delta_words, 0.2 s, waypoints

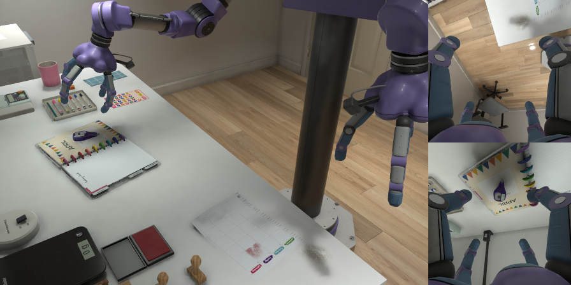R -426 556 1141, -39 91 -12, -41 -29 -86, 149, tips 0 -85 179, 84 0 179, 0 84 179, -84 0 179. L 345 419 581, 16 99 -5, -88 17 45, 195, tips 0 110 179, 110 0 179, 0 -110 179, -110 0 179. Camera 726, 0 55 84, 100 1 0

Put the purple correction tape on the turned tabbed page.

done
